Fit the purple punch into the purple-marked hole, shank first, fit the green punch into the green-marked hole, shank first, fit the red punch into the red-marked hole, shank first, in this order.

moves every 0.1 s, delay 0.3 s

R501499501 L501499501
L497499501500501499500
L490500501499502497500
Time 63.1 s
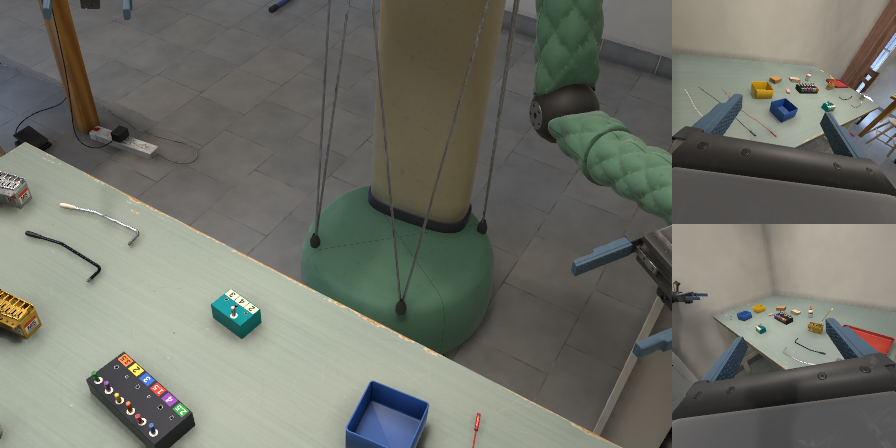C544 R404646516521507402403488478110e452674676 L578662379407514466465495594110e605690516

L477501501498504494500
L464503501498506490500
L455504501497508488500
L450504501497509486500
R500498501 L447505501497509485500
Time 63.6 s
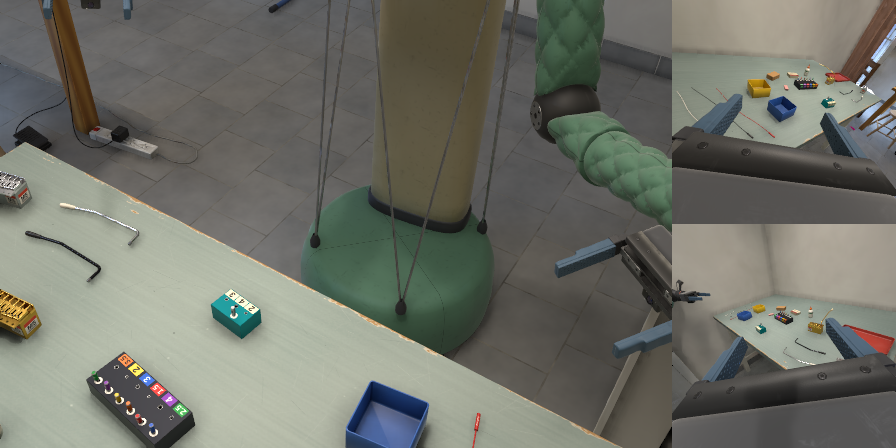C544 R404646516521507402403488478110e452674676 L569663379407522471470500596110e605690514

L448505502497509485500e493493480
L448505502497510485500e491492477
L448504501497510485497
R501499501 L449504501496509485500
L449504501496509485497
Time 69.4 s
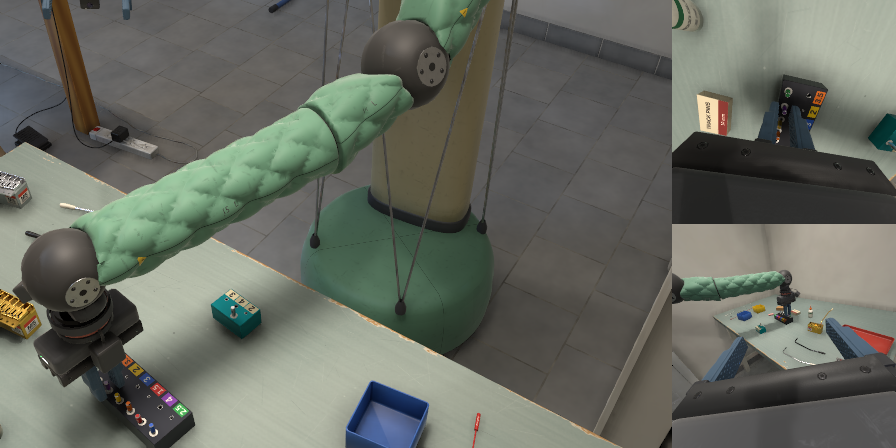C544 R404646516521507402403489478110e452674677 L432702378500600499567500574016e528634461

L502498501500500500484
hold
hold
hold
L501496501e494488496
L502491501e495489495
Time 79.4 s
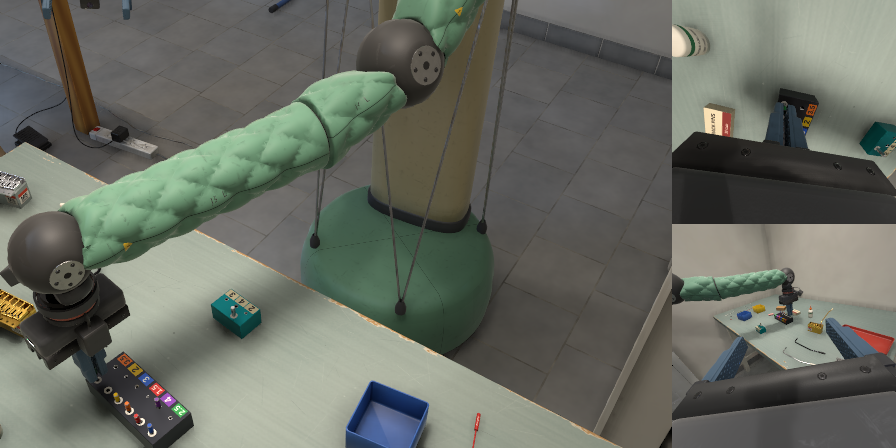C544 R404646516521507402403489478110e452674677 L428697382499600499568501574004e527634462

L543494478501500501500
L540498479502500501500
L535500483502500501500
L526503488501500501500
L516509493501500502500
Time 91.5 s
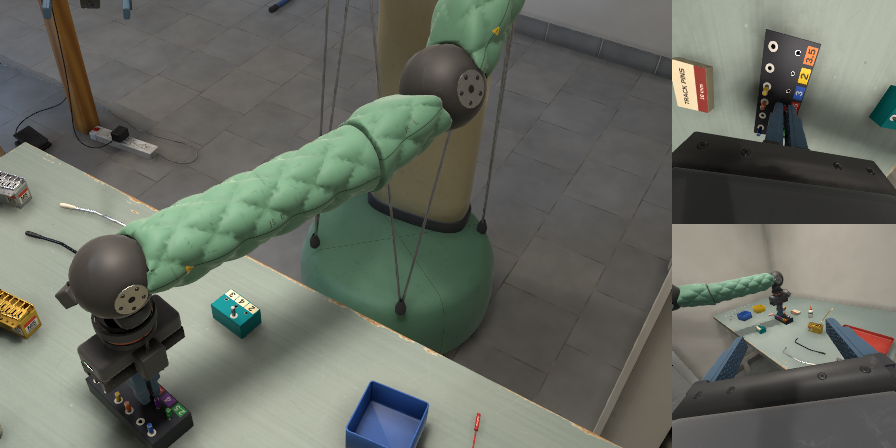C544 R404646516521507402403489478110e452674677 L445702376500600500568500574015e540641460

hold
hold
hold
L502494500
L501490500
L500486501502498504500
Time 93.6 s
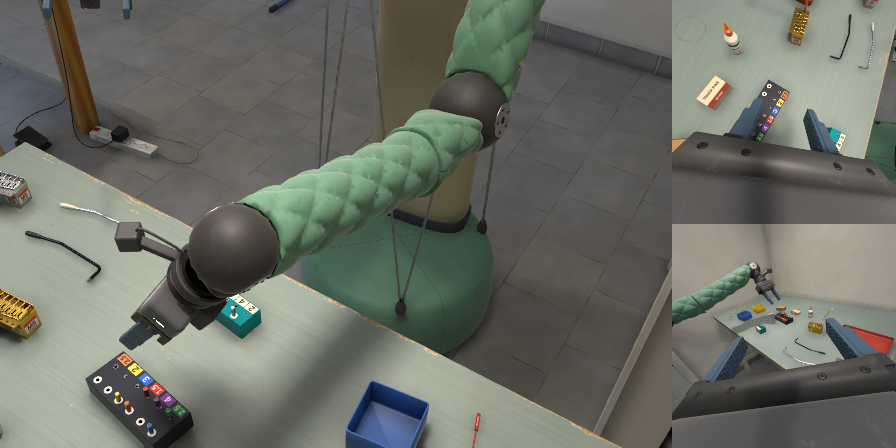C544 R404646516521507402403489478110e452674677 L447675385438575522537503593059e553661473

L501497502503498505500
L501498501501499502500
hold
hold
hold
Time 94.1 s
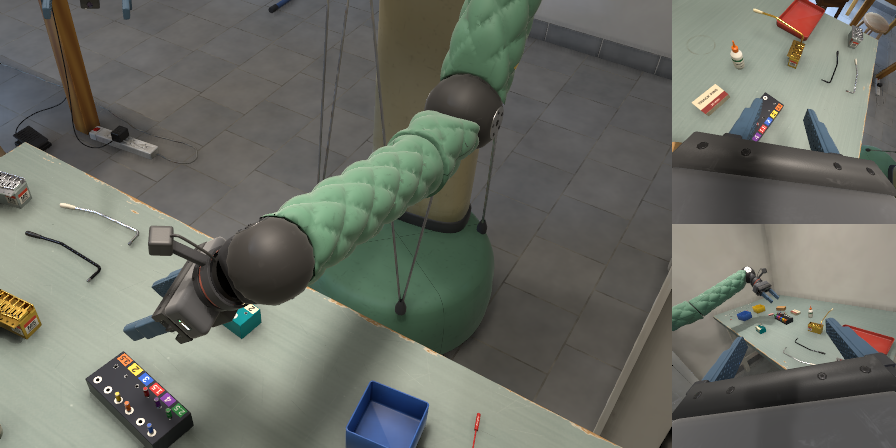C544 R404646516521507402403489478110e452674677 L447674386427564523530500595059e553665478

hold
hold
hold
hold
hold
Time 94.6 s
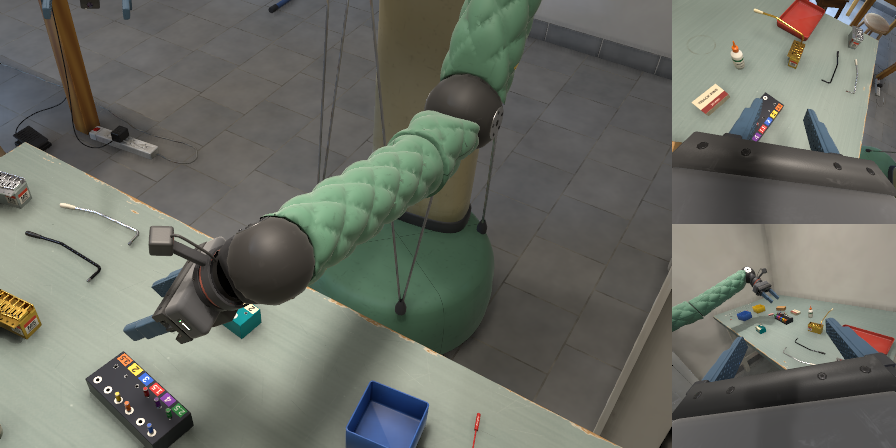C544 R404646516521507402403489478110e452674677 L447673386427564523530500595059e553665478

hold
hold
hold
hold
hold
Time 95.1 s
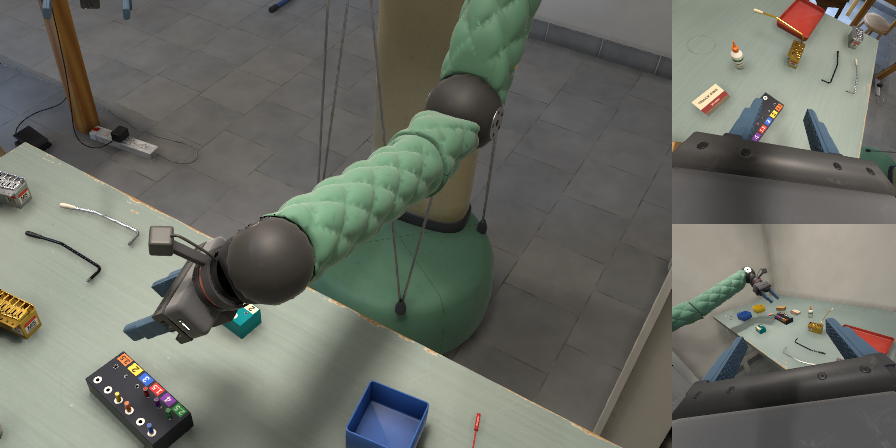C544 R404646516521507402403489478110e452674677 L447673386427564523530500595059e553665478

done
